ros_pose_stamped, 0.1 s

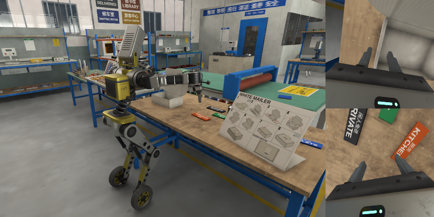R 484 -346 113, 12 -14 -98, -82 -57 -2, 82. L 443 135 117, 31 -1 -95, -5 -100 -1, 44. Base. Camera -742 -1173 576, 65 67 -35, 72 -70 -1
right_pose: {position: {x: 0.4838, y: -0.3463, z: 0.1126}, orientation: {x: 0.881, y: -0.464, z: 0.088, w: 0.034}}
right_gripper: {position: 0.0821}
left_pose: {position: {x: 0.4428, y: 0.1350, z: 0.1172}, orientation: {x: 0.987, y: -0.026, z: 0.159, w: 0.000}}
left_gripper: {position: 0.0440}
base: {forward: 0.0000, left: 0.0000, turn_left: 0.000}

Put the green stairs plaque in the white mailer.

right_pose: {position: {x: 0.4986, y: -0.4093, z: 0.1121}, orientation: {x: 0.818, y: -0.567, z: 0.084, w: 0.055}}
left_pose: {position: {x: 0.4429, y: 0.1349, z: 0.1164}, orientation: {x: 0.987, y: -0.026, z: 0.159, w: 0.000}}
